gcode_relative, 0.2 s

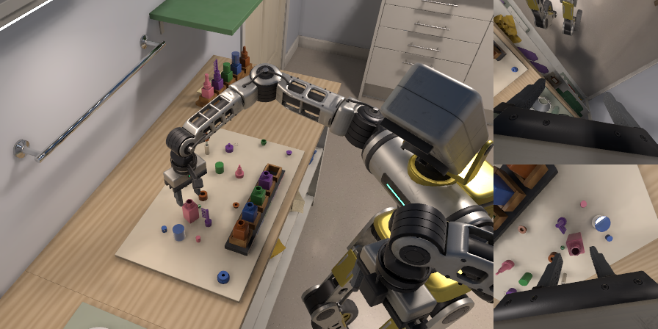R 502 -357 913, 0 0 -100, 93 38 -1, 52. L 329 234 1204, 0 0 -100, 0 100 0, 110. Base. Camera 640 445 1837, -26 -66 -70, -94 35 1

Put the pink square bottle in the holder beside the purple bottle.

T1 G91 G1 X0.0 Y0.1 Z-12.0
